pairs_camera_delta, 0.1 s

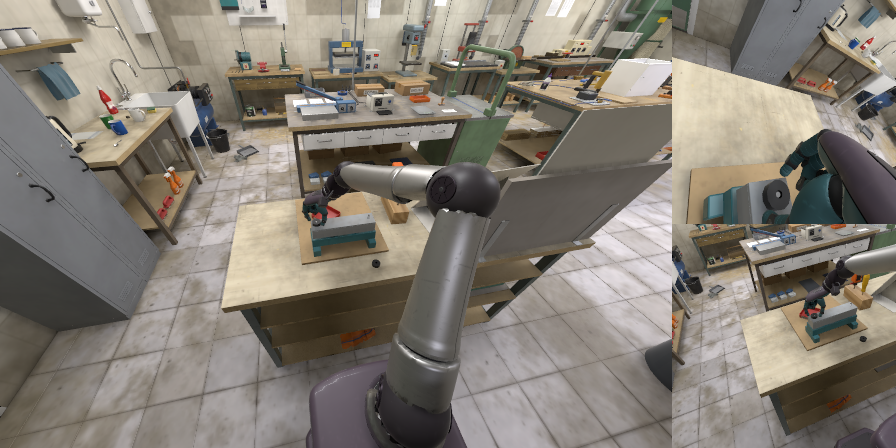R -74 -14 811, 1 73 68, -90 -29 32, 25, tips 15 19 124, 16 74 125, 7 44 73, -10 40 63, -21 39 57. Base. Camera 708, 0 -72 -69

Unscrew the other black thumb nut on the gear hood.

position x=+1 y=-3 z=-1 rotation rx=+0.7 ry=+21.0 rz=+20.8 grip=+1 thumb thumb_x=+0 thumb_y=+0 thumb_z=+0 index index_x=-1 index_y=+0 index_z=+0 middle middle_x=+0 middle_y=+0 middle_z=+1 ring ring_x=+0 ring_y=+0 ring_z=+2 little little_x=+0 little_y=+0 little_z=+1 | base forward=+0 left=+0 turn_left=+0.0
